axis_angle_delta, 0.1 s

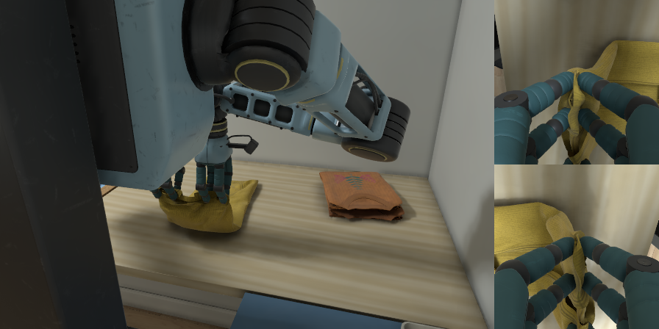R 293 -71 120, -1 0 -100, -100 -7 1, 0, tips 18 -7 131, 19 8 132, -19 9 132, -19 -7 130. L 282 39 120, 1 0 -100, 100 7 1, 0, tips 19 8 131, 19 -8 132, -19 -8 132, -19 8 132. Base. Camera -339 -333 465, 89 27 -38, 28 -96 -2

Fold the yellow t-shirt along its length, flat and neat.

right position: -0.1 0.0 0.0; thumb: 0.0 3.1 -2.2; index: 0.0 -4.3 -3.6; middle: 0.0 -4.3 -3.6; ring: 0.0 3.9 -3.3
left position: -0.1 0.0 0.0; thumb: 0.0 -3.1 -2.1; index: 0.0 4.3 -3.7; middle: 0.0 4.3 -3.7; ring: 0.0 -4.2 -3.6
base: 0.2 0.0 0.0
